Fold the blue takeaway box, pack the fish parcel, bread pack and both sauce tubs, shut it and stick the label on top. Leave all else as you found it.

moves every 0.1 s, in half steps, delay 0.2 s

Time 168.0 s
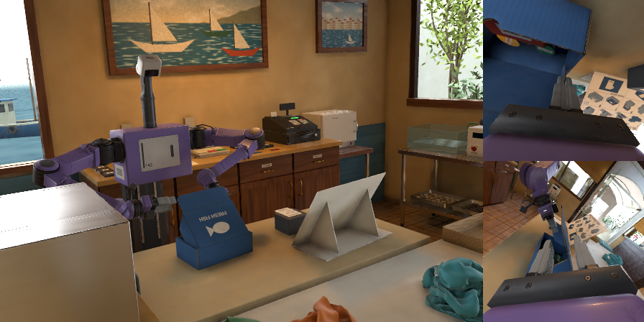C511 R430618663585508553542429443040e311582662 L483644693547563438577506564002e515577779

hold
R523500507
R544500516501498502500
R553502521
R545502520501498502460
R528502516
R516502510 L500500500500500500518
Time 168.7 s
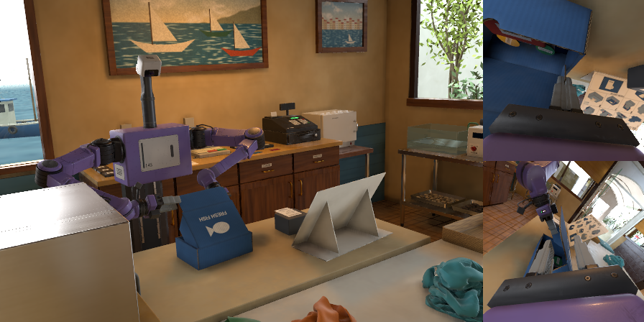C511 R437619666584508554543430443025e316583660 L483644693547563438577506564002e515577779

hold
L495496504
L485480520
L479462540500502500500
L510454556504514499500
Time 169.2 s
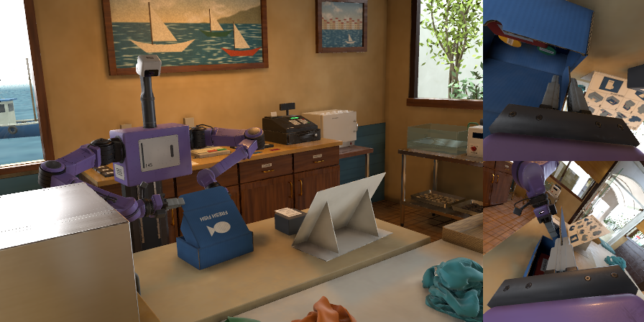C511 R439619667584507554543430443002e318583659 L483644693547563438577506564020e515577780

L552458558510526497480
L579462537516542495500
R501504504499500498500 L574464512519552492500
R490522516488500492500 L557464482524560491500e495472589
R479542528475500482500 L543464460525564490500
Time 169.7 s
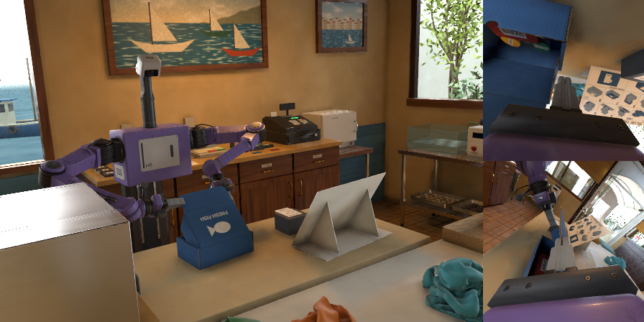C511 R439619667584507554543430443002e318583659 L489636703538566435586500551000e517570803

R471560537467500475500 L531468446525568490500
R471570537463500473500 L523476440524568491500
R474574534462500472500 L513492427524568491500
R475578530462500472500 L504506412522566490500
R479580525462500472500 L494522397524566488500e490482377
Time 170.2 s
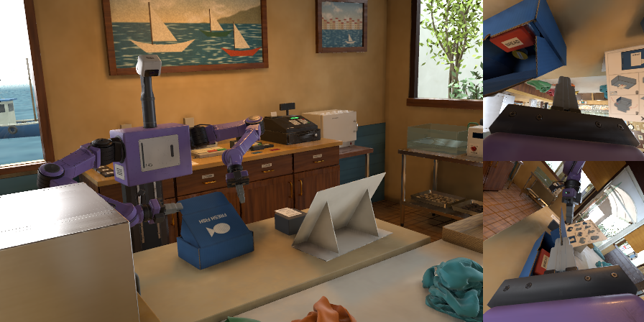C511 R434628673585505552531415458002e314589662 L497630694512576436599489506000e516562804

R484582521463500473500 L486534390524566488500e484504366
R487584516462500472500 L480542390525568490500e476528360
R490580510462500472500 L476544391525568490500e465546356
R495562507462500472500 L476548394525568490500e451560357
R497536503461500475500 L474554401524566491500
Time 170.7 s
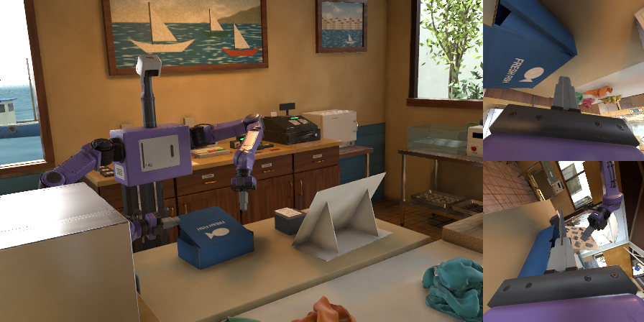C511 R430647679586501552509401488002e316598663 L496636670489587453587485452000e512563776

R502508499463500473500 L472572415519554492500
R502490496462500472500 L472588433513538494500
R505478493460500470500 L473608457507520497500
R508474491459502469500 L477612478
R510470487459502469500 L479590499
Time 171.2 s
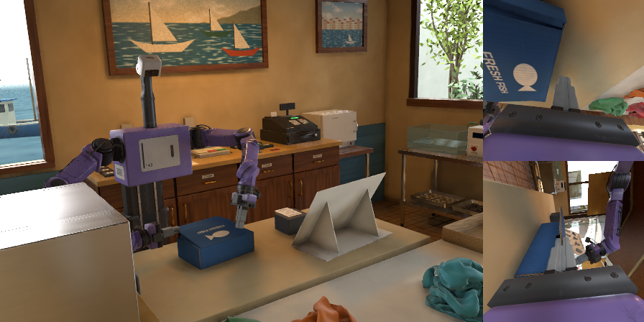C511 R430650678585498552489402514002e317601664 L490651653479593471564490423000e498578750

R513470484459502469500 L481556515
R513470482459500469500e504508502 L487524518
R516470479459500469500
R517472476460502470500
R520476474460504470500
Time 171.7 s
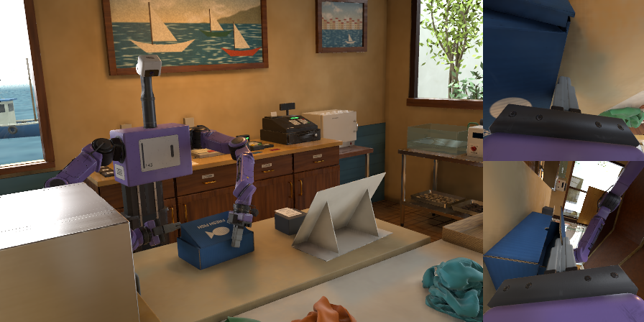C511 R432644675585495553471413539002e318602664 L487662653479593471563490423000e496583748

R520480474460502470500
R518482478466502474500
R510480487495502494500
R502476499525502518500
R495474507550502537500
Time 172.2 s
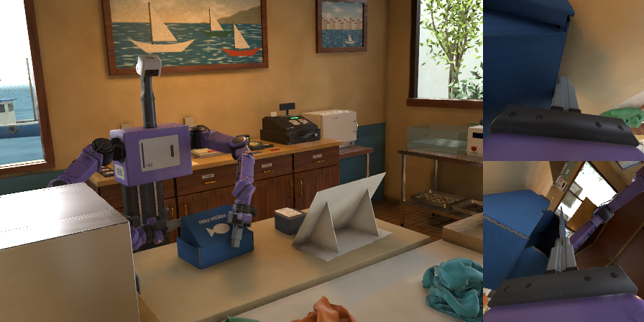C511 R436640670583493555455434560002e321603663 L487662654479593471563490423000e496583748

R495470509558502543528
R497470505557502542500
R494470499550502537500
R475480485534502524500
R455486472516498513500
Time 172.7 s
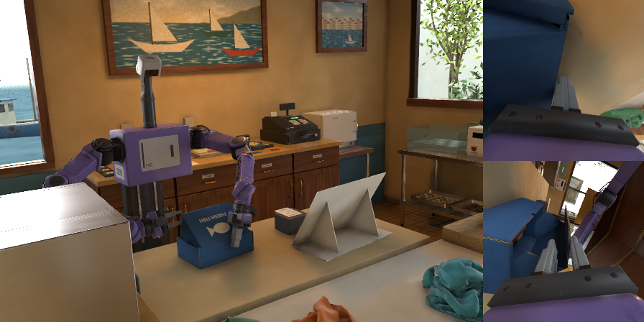C511 R436634671585496552476409533030e317596662 L487663654479593471563490423000e496583748

R452480472485490510500 L500500500
R464466481462478513500
R481452489444470517500e492454493
R489452493440468521540e502456490
R499456496438468519540e514458486
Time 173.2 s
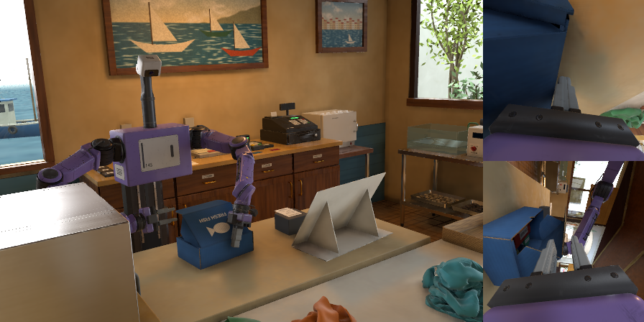C511 R428628667580511559486408537030e312588663 L487663654479594471563490423000e496583748

R505464493438468519540
R513472497438466519513
R517478499438466522500
R523482500438466522500
R526484500438468522500
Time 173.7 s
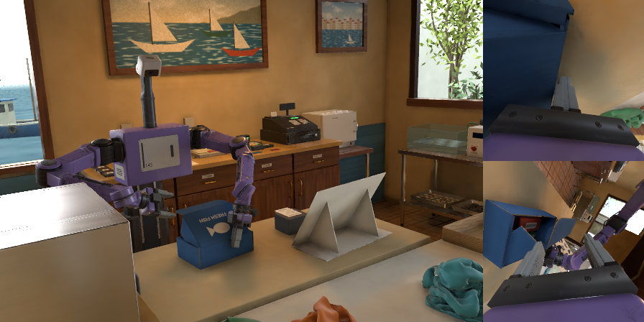C511 R429620666561549562484431570076e317579659 L487663654479593471563490423000e496583748

R527488501438468519500
R528490503438468519500
R529492505438466519500e571454486
R533492509437468520500e576454490
R545498520437468520500
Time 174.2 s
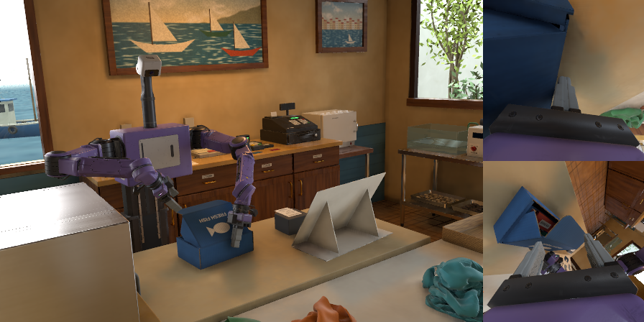C511 R434618666540579547474461588076e331569655 L487663654479593471563490423000e496583748

R559502535438468519500
R569510547440468521500
R573512552440468521500e634450520
R570514551441468519500 Le501506502
R565514548446470516500
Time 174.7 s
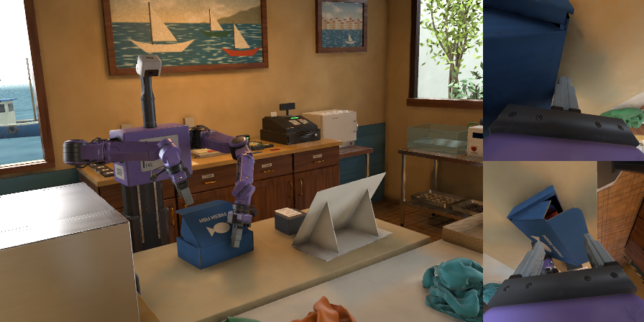C511 R445618672520597513455497589076e354559655 L487663654479594471563490423000e496583748

R543510534462480510500
hold
R505500503493498501500
R499500498
hold
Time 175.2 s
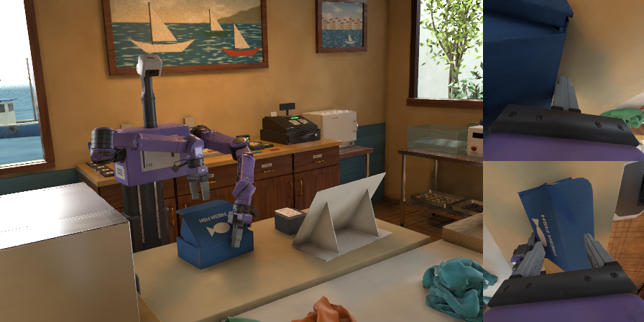C511 R455621680510598486441517579076e371553661 L487663654479593471563490423000e496583749

hold
hold
hold
L498498501
hold
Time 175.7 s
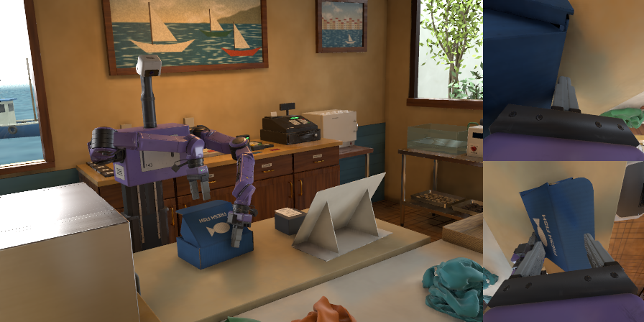C511 R455621679511598486441518579076e371553661 L487663654479593471563490423000e496583749

hold
hold
R500528513500498500500 L505498509
R499556521500496500500 L508498517500498500500
R499578521 L508500517
R505578509e516542495 L506500511
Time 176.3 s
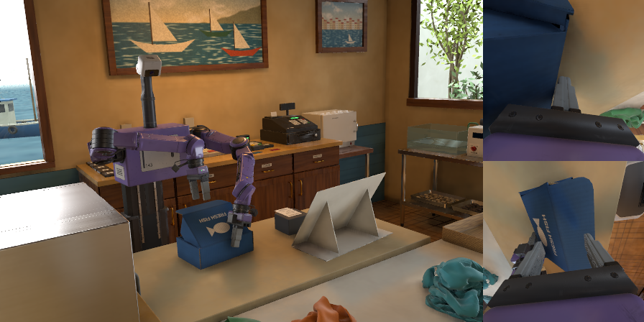C511 R455623680511598486441518579076e372555661 L487662654479593471563490423000e498583750

R511568491
R518556475
R524546466
R527542463
R524540466
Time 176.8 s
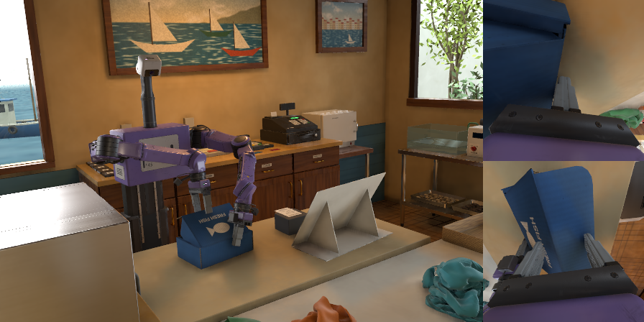C511 R457637680511599486440517578076e375562660 L488662656480593471564490423000e499582751

R522538470e514534501
R515534477
R509530485
R502524496
R495524504
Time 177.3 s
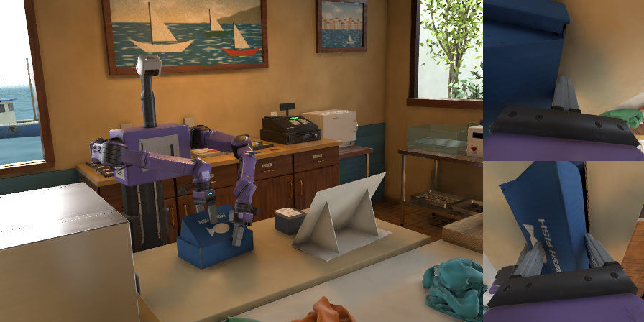C511 R461645674510599487440517578076e378568661 L488662656479593471564490423000e499582751

R492526509
R489528512
R487528516
R484528518503500503517
R480528524
